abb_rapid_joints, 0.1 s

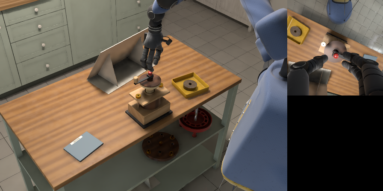R joints 133 35 -113 119 -72 31 84, 639 -127 1166, 1 6 -100, 3 100 6, 43, tips 0 -33 176, 15 32 178, -15 32 178. Torso joints 661. Camera 23 1093 2122, 36 -67 -64, -87 -49 1
MoveAbsJ [133.0,35.0,-113.2,119.2,-72.2,31.3,84.4], vmax, fine, tool0;
g_MoveTo 42.6;
Set_thumb [0.0,-33.2,176.4];
Set_index [15.2,31.9,178.1];
Set_middle [-15.2,31.9,177.9];
Set_torso [661.5];

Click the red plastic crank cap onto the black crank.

MoveAbsJ [138.3,34.9,-114.3,119.7,-71.9,36.0,84.6], vmax, fine, tool0;
g_MoveTo 59.5;
Set_thumb [0.0,-42.2,176.3];
Set_index [15.2,40.4,178.0];
Set_middle [-15.2,39.7,177.9];
